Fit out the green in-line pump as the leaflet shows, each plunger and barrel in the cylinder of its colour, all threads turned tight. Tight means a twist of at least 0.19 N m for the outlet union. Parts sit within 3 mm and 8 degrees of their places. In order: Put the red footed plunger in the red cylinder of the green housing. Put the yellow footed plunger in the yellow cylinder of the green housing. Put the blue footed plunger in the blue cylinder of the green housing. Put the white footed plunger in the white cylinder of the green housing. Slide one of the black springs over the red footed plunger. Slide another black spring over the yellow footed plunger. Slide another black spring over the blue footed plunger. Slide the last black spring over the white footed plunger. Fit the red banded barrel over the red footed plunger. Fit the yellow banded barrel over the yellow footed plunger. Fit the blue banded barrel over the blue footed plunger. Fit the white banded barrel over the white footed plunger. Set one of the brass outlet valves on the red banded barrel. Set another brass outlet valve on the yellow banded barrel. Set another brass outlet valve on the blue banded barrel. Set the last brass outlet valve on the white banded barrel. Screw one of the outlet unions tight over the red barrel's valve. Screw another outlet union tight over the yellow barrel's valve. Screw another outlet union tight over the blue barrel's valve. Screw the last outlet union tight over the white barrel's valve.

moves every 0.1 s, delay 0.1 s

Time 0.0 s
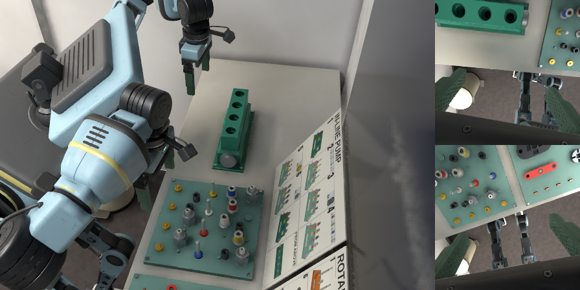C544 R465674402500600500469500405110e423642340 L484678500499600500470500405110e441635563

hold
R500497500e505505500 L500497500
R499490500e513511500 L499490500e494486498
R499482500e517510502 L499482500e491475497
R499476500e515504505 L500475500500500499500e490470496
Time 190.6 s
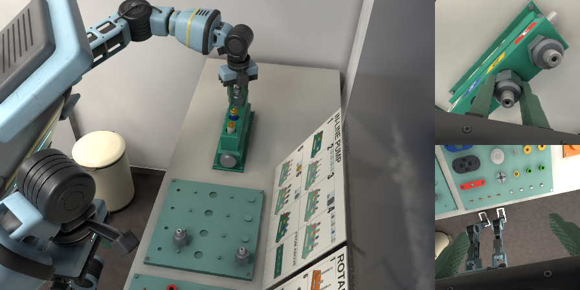C544 R448654338500600499483499401110e397633291 L512717526498600501597501525033e438653545

L500502500499556501500
L500501500499557501500e501501499
L500501500499557501500
L500501500499556501500
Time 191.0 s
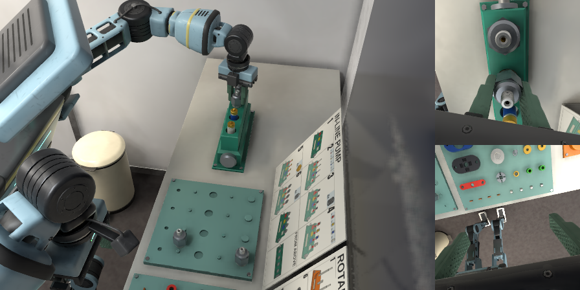C544 R448654338500600499483499401110e397633291 L512717526499600502584502445033e438654545

L500501500499556501500e502502499
L500501500499556502500
L500501500499556502500
L500501500500556501500e502500499
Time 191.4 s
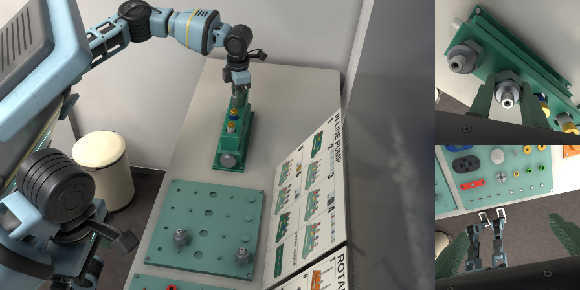C544 R448654338500600499483499401110e396633291 L512717526499600501515501401033e437655545

L500501500500556501500
L500501500500556501500
L500501500500556501500
L500501500500556501500e502499499
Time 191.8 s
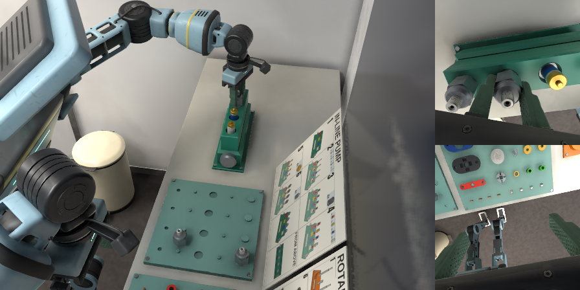C544 R448654338500600499483499401110e396633291 L512717526499600501446500416033e437656546

L500501500500557501500
L500501500500557501500
L500501500500556501500
L500501500500556501500e502499499
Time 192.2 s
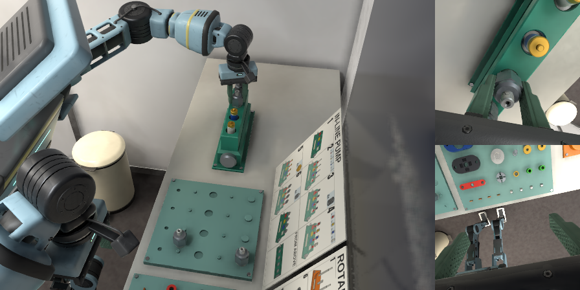C544 R448654338500600499483499401110e396633291 L512717526499600501400499495033e437656546

L500501500500556501500
L500501500500556501500
L500501500500556501500
L500501500500555501500e502498499
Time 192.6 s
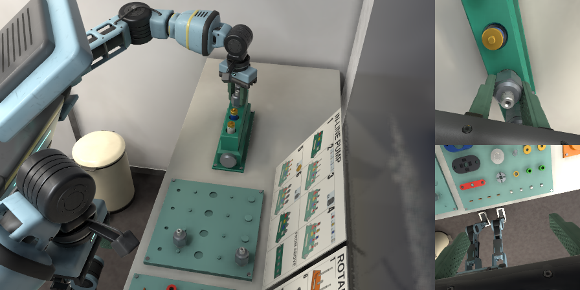C544 R448654338500600499483499401110e396633291 L512717526499600501429499570033e437657546

L500500500500548501500
L500500500500539501500
L500500500500523501500
hold
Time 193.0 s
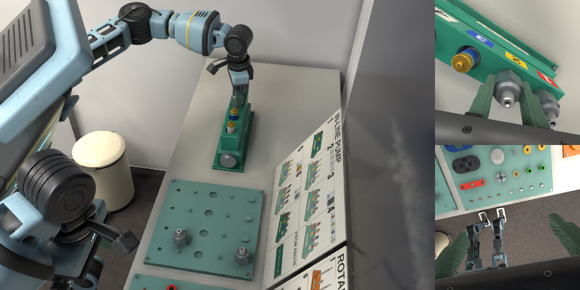C544 R448654338500600499483499401110e397633291 L512717526499600501492499600033e437657546

hold
hold
L500501500500500501513
hold
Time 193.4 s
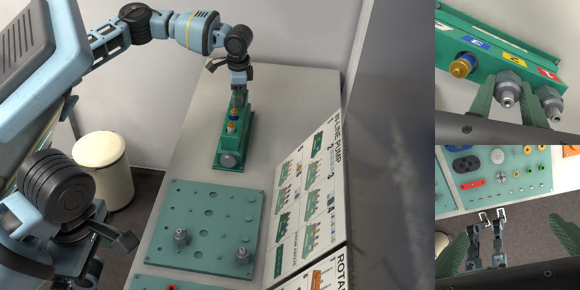C544 R448654338500600499483499401110e397633291 L512717526499600501499499600033e437657546

hold
hold
L500500500501490501500
L500500500501473500500
